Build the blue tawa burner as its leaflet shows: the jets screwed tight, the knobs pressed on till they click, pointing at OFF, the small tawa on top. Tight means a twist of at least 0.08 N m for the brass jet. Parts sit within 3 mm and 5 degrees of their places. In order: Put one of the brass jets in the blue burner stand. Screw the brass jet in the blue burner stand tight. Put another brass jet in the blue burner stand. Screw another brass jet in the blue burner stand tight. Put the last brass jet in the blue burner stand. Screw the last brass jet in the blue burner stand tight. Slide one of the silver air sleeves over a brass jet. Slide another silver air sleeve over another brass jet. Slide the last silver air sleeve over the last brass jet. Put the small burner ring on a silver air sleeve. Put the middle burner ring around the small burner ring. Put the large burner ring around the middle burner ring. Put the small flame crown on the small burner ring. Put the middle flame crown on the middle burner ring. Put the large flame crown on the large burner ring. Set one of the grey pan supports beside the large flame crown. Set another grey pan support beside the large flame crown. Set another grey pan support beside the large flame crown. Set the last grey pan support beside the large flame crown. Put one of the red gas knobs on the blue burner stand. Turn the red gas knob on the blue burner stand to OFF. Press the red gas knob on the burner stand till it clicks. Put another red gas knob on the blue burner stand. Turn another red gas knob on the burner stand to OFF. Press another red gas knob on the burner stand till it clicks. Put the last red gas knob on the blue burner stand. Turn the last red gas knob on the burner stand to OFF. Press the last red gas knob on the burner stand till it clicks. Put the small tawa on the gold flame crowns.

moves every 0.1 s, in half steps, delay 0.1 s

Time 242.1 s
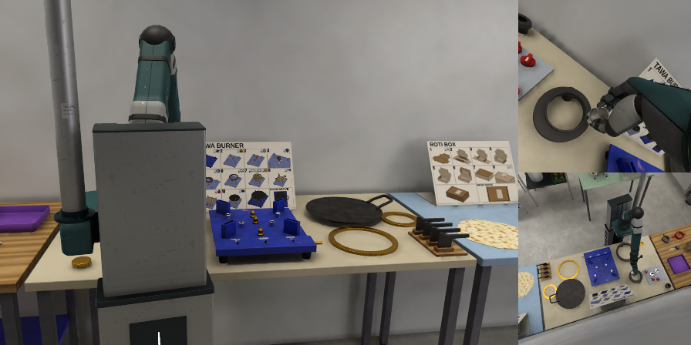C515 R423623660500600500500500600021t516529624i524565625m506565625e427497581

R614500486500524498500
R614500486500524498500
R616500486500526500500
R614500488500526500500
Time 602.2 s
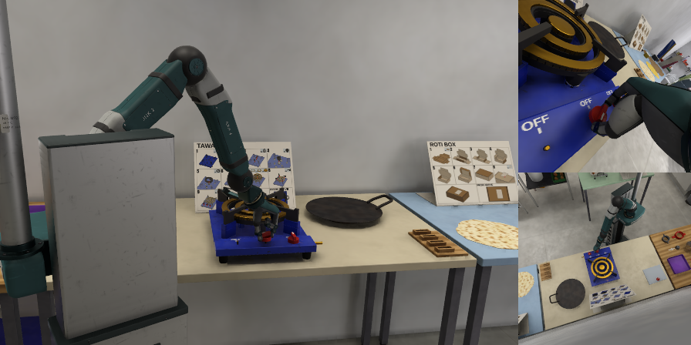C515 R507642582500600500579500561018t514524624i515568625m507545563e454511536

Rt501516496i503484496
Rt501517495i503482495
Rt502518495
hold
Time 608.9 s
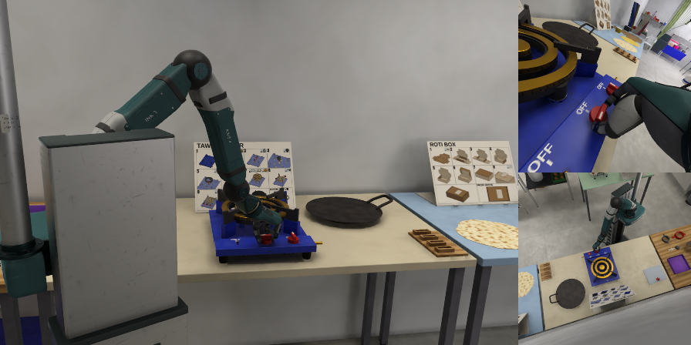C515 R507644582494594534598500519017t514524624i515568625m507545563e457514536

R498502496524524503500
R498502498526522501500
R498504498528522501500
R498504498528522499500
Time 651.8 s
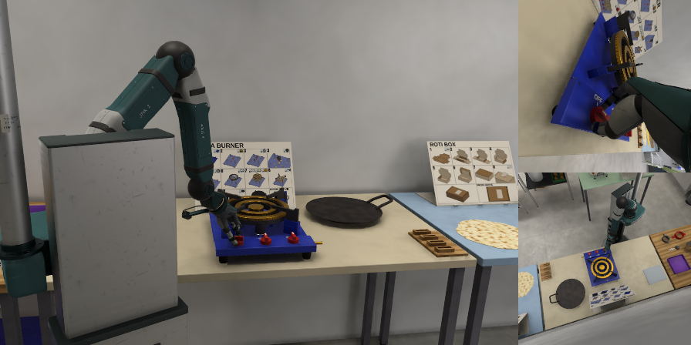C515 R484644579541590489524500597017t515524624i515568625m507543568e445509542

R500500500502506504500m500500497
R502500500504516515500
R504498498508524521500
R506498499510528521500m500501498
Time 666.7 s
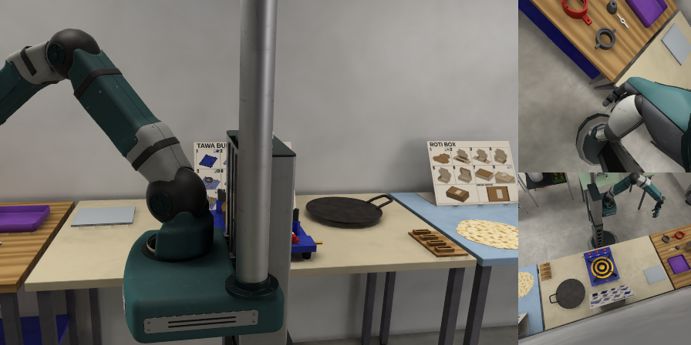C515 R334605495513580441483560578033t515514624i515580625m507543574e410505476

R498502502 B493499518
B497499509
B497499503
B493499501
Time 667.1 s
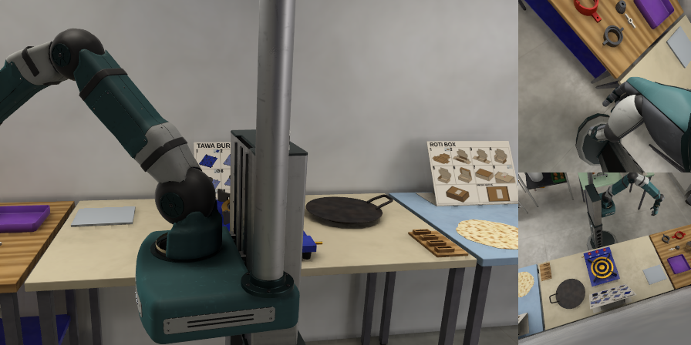C515 R335605490515580442480560577033t515514624i515580625m507543574e411506475

B486499501
B478499499
B471499496
B465500493
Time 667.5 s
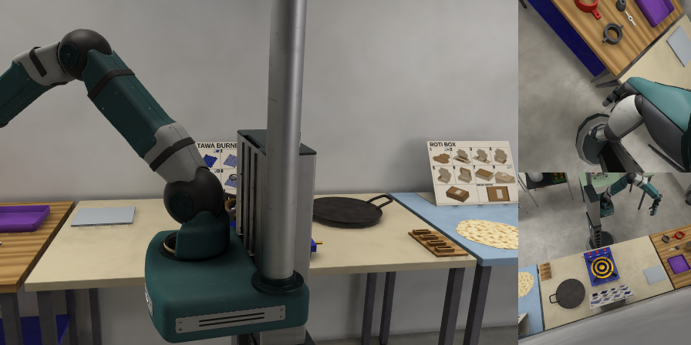C515 R341606490516580442479560577033t515514624i515580625m507543574e420506476

B460500493
B454500494
B448500495
B442501494
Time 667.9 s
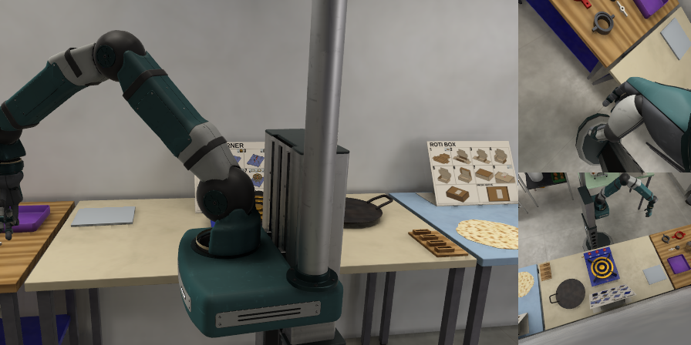C515 R359606495516580442479560577033t515514624i515580625m507543574e438506481

B439501494
B435501496
B433501498
B429501498
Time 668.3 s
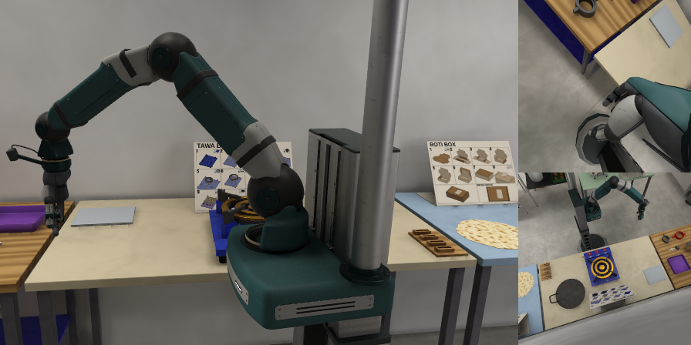C515 R381606502516580442479560577033t515514624i515580625m507543574e458506487

B428501498
B427501499
R500500500 B427501499
B427501500
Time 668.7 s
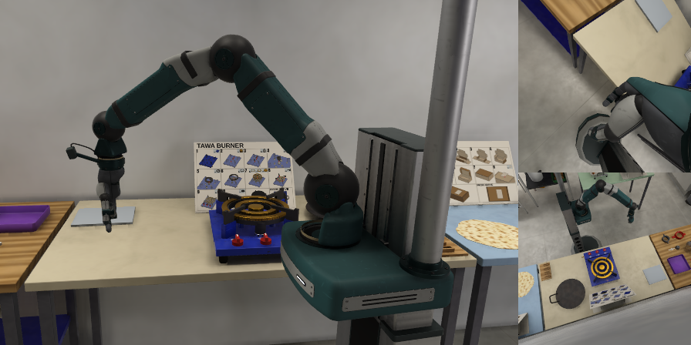C515 R415606511515580442480560577033t515514624i515580625m507543574e496506497

B428501501
B429501502
B432500502
B434500502
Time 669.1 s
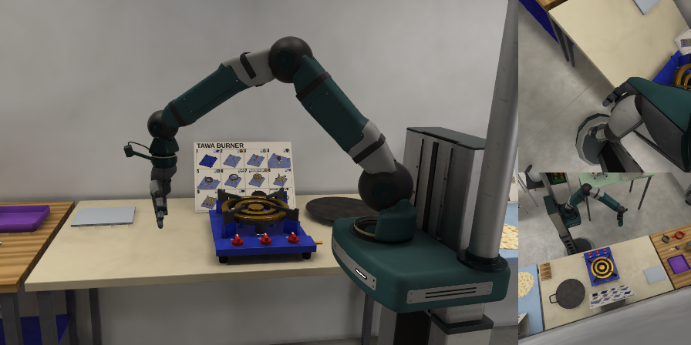C515 R442605518515580442480560577033t515514624i515580625m507543574e518505503

B439500500
B443501499
B448500500
B452500502
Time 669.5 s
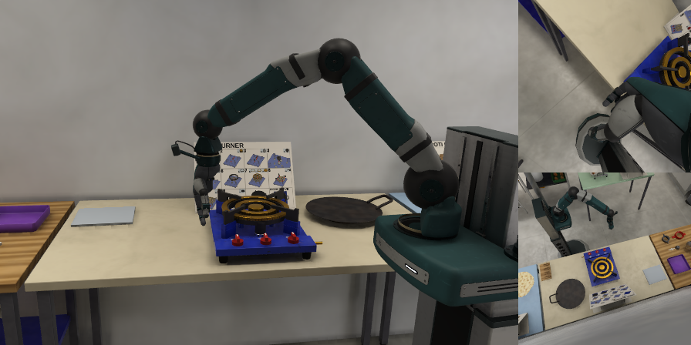C515 R468605525515580442480560577033t515514624i515580625m507543574e544505509

B458500501
B464500499
B471500500
B478500500
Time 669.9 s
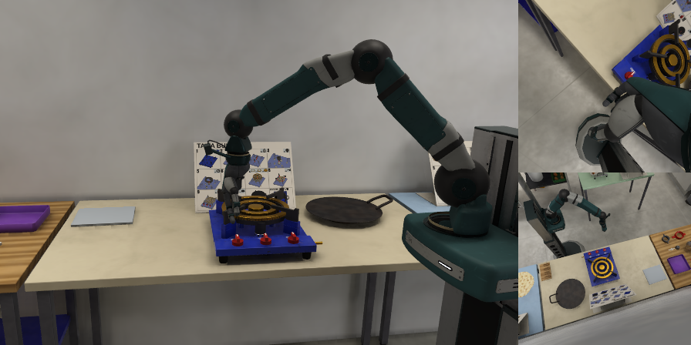C515 R486605529515580442480560577033t515514624i515580625m507543574e562505514

B484500500
B491500500
B497500499
B502500495
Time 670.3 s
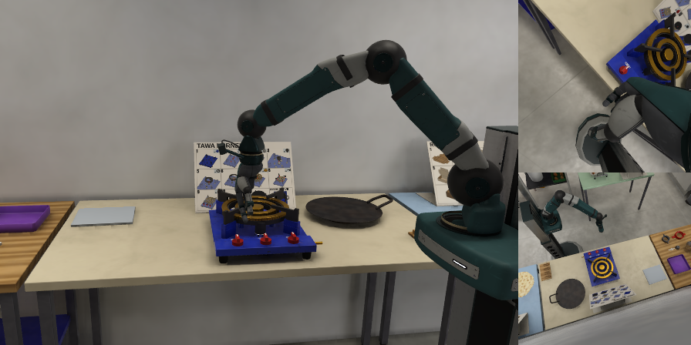C515 R493605531515580442480560577033t515514624i515580625m507543574e569505515

B504500489
B505500481
B507500474
R500500502 B509500468
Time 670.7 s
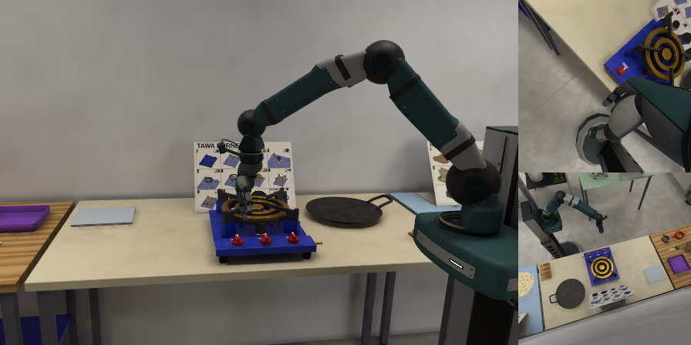C515 R493605535514580441482560578033t515514624i515580625m507543574e568506517

B510500463
R500500502 B512500457
B514500451
B515500445
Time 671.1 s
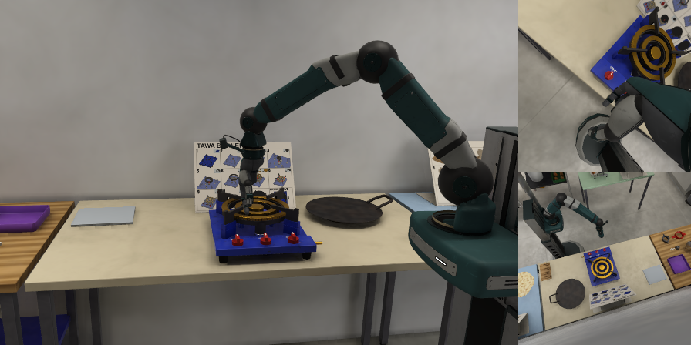C515 R493605552506580440492560579033t515514624i515580625m507543574e566506526

B516499439
R502500502 B517499435
B519499432
B520499428
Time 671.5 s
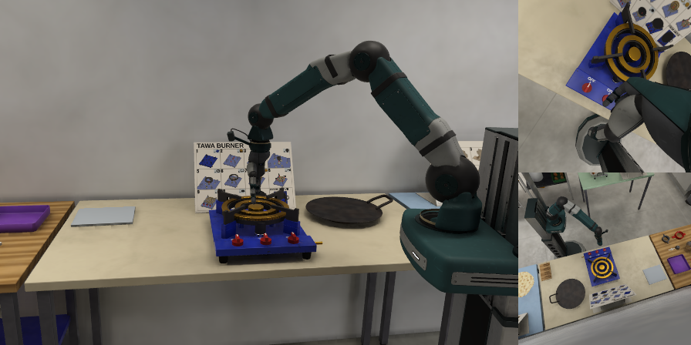C515 R498605577495580440507560580033t515514624i515580625m507543574e564506538

B521499424
B521499420
B522498418
B523498415
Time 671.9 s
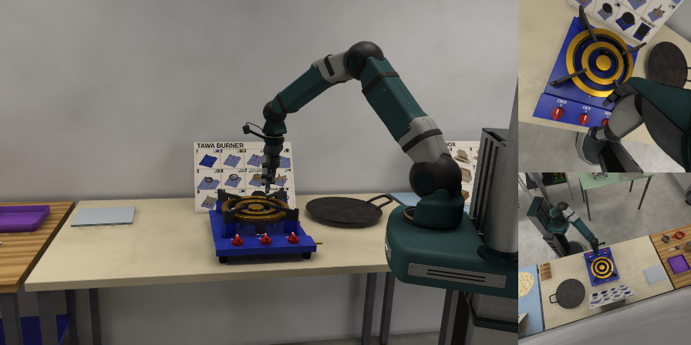C515 R507605601484580442522560577033t515514624i515580625m507543574e565506549

B523498415
B524498414
R502500500 B524498413
B524498413
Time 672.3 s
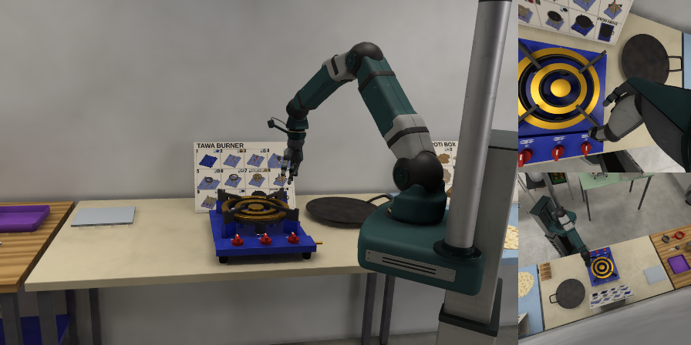C515 R527605629469580448541560569033t515514624i515580625m507543574e569506564

B523498415
B523498415
B523498417
B522498419
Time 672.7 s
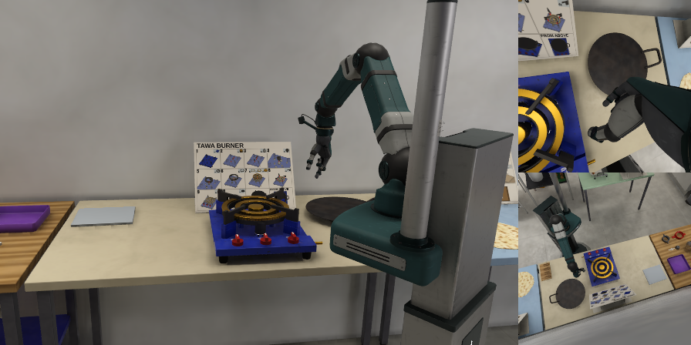C515 R553606652457580458557560556033t515514624i515580625m507543574e578506578

B522498422
B521498425
B520498429
B518498433
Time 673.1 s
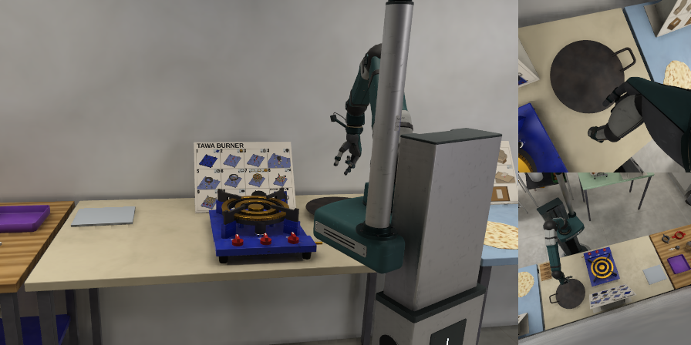C515 R586606668448580470570560539033t515514624i515580625m507543574e591506591

B517499437
B516499441
R498500500 B515499446
B514499451
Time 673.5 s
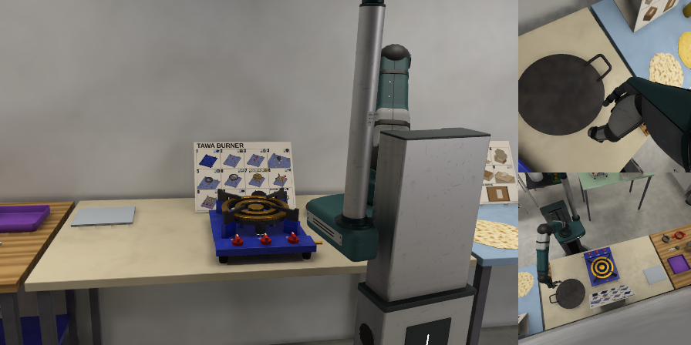C515 R607606673443580479575560527033t515514624i515580625m507543574e598506595

B512499457
B510499463
B508499469
R498498500 B507499475
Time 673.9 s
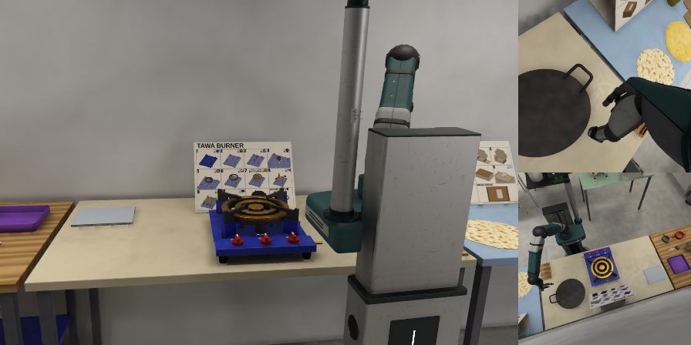C515 R625606674441580487578560517033t515514624i515580625m507543574e606506599

B505499481
B503499488
R498500500 B501499494
hold
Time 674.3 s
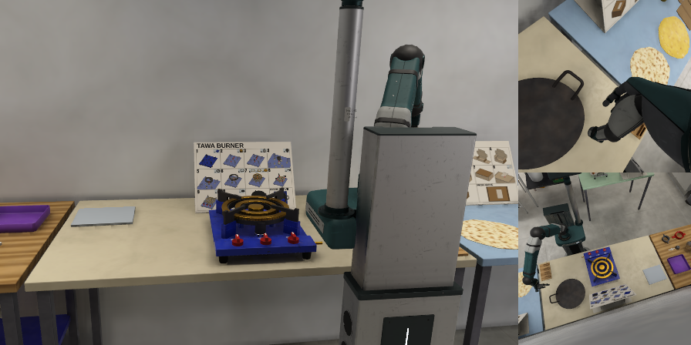C515 R632605674440580491579560512033t515514624i515580625m507543574e609505600

hold
R501528530500498500500 B500500500
R503556563500494500500
R504572579500494500500
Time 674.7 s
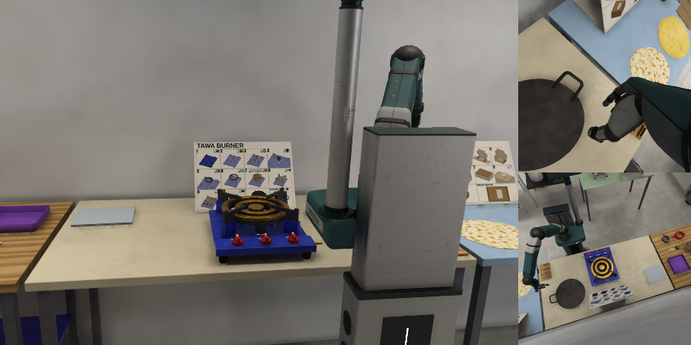C515 R633609678441580490579560513033t515514624i515580625m507543574e611511606

R504570577500494500500
R505564569502494500500
R503560565502494498500
R502552555
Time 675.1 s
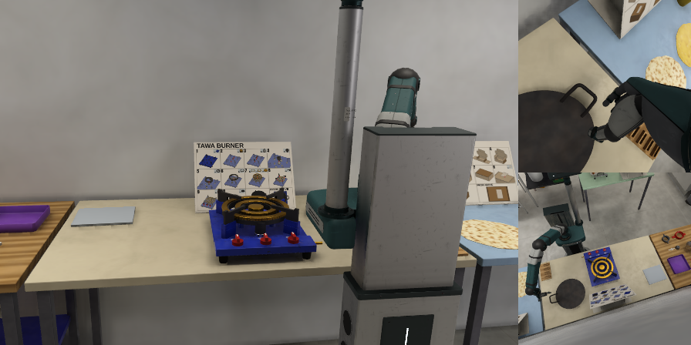C515 R634622692441580487578561516033t515514624i515580625m507543574e613525616

R502538542502498500500
R502518522
hold
hold
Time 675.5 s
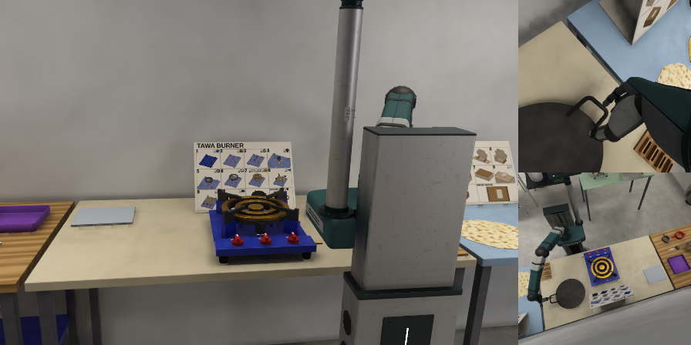C515 R634630701441580486578560518033t515514624i515580625m507543574e614538623

R500500500
hold
R500500500500500500500
Rt504502501i501504500m500500501
Rt528516499i502519498m499499515
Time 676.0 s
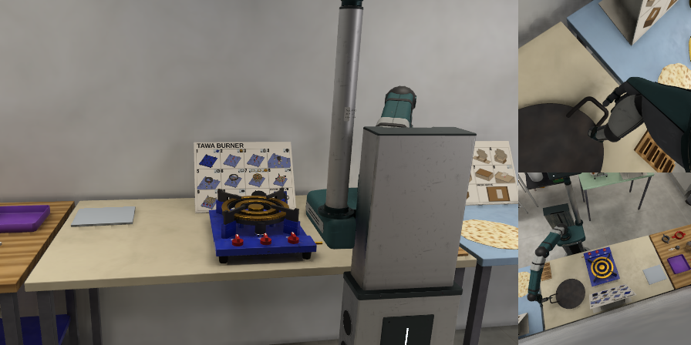C515 R634630701441580486578560518033t516514624i515581625m507543574e614537623

Rt549539487i505539490m497529545
Rt549559469i508549479m497581544
Rt521568456i508537480m499601514
Rt491556461i507520486m501576486
